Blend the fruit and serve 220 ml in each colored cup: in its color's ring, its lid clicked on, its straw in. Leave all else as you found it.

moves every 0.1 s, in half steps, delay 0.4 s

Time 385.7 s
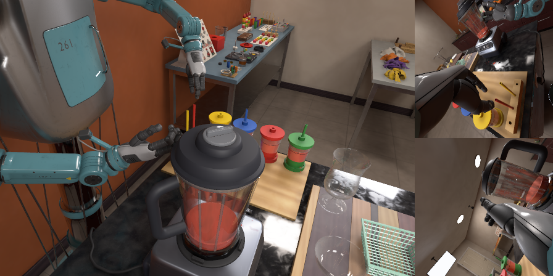C534 R478590400558449563570492429000t565595580i523580605m505584611e368600372 L493608479500600500459500591015t515474624i515433626m506456574e447546562

L504550498
L502556498
L500548500
L500542500
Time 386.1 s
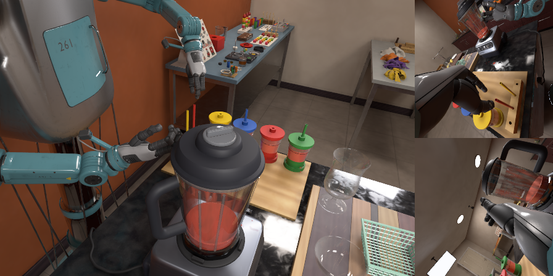C534 R478590400558449563570492429000t565595580i523580605m505584611e368600372 L493608479500600500459500591015t515474624i515433626m506456574e447546562

L500536500
L500522500
hold
L500500500
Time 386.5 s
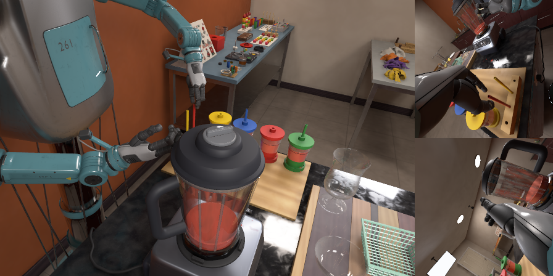C534 R478590400558449563570492429000t565595580i523580605m505584611e368600372 L493618479500600500459500591015t515474624i515433626m506456574e447551560

hold
Lt500497500i500504500
Lt500494500i500506500
Li500506500
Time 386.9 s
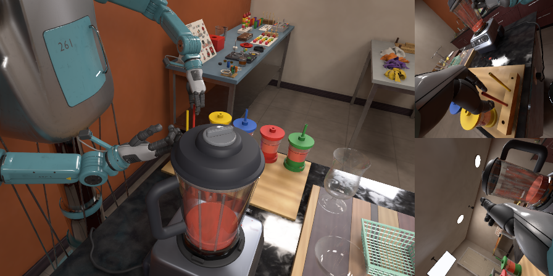C534 R478590400558449563570492429000t565595580i523580605m505584611e368600372 L493623479500600500459500591015t515474624i515433626m506456574e447553559

Lt500495500i500507500
Lt500496500i501507500
Lt500496500i501507500
Lt500496500i501507499
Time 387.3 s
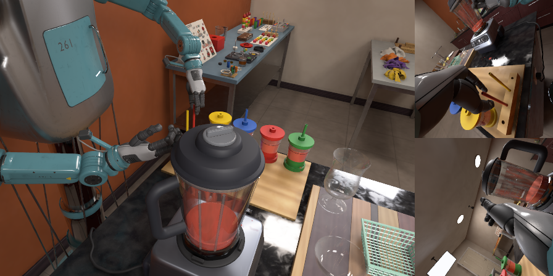C534 R478590400558449563570492429000t565595580i523580605m505584611e368600372 L493623479500600500459500591011t515472624i515436626m506456574e447553559

Lt500495500i501506499
Lt500498499i500504499
Lt501492497i501508497m500500499
Lt501487495i502514494m500500497
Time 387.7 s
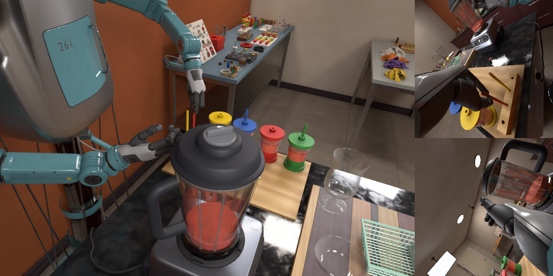C534 R478590400558449563570492429000t565595580i523580605m505584611e368600372 L493623479500600500459500591001t515466624i516443626m506456574e447553559

Lt502485495i503515494
Lm500500497
Lt502490497i502509497m500500497
Lt502494498i500505498m500500497
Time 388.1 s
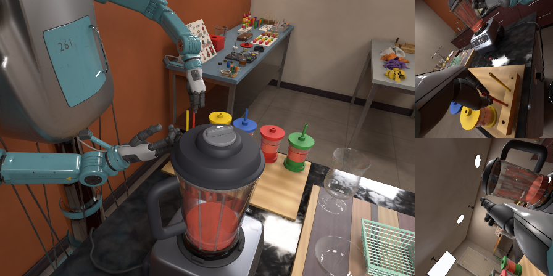C534 R478590400558449563570492429000t565595580i523580605m505584611e368600372 L493623479500600500459500591000t515465624i516447626m506456574e447553559

Lm500500497
Li500506498m500500497
L500498500m500500497
L500488500
